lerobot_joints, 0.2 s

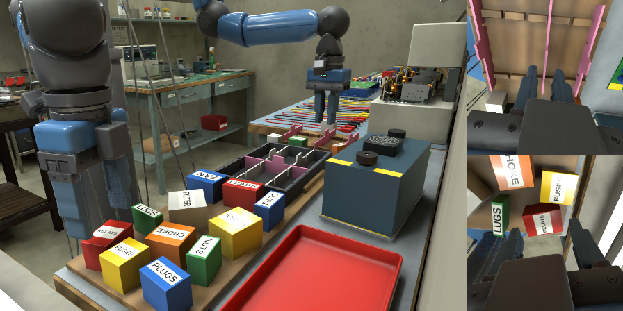R joints 26 -6 99 0 -93 -40, 366 -355 82, 0 0 -100, 24 -97 0, 64. L joints 3 4 88 0 -93 78, 462 237 84, 0 -1 -100, 99 -14 0, 22. Torso joints 845. Base. Camera 699 -567 281, -51 79 -34, 85 53 -3
{"right_j1.pos": 26.1, "right_j2.pos": -6.2, "right_j3.pos": 99.4, "right_j4.pos": 0.1, "right_j5.pos": -93.1, "right_j6.pos": -40.2, "right_grip.pos": 68, "left_j1.pos": 3.4, "left_j2.pos": 4.4, "left_j3.pos": 88.3, "left_j4.pos": 0.3, "left_j5.pos": -92.8, "left_j6.pos": 78.4, "left_grip.pos": 24, "t1.pos": 845.0, "forward.pos": 0.0, "left.pos": 0.0, "turn_left.pos": 0.0}

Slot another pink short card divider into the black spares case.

{"right_j1.pos": 26.1, "right_j2.pos": -6.2, "right_j3.pos": 99.4, "right_j4.pos": 0.1, "right_j5.pos": -93.1, "right_j6.pos": -40.2, "right_grip.pos": 68, "left_j1.pos": 5.3, "left_j2.pos": 4.5, "left_j3.pos": 88.1, "left_j4.pos": -0.2, "left_j5.pos": -92.3, "left_j6.pos": 82.5, "left_grip.pos": 24, "t1.pos": 845.0, "forward.pos": -0.1, "left.pos": -0.1, "turn_left.pos": 0.0}
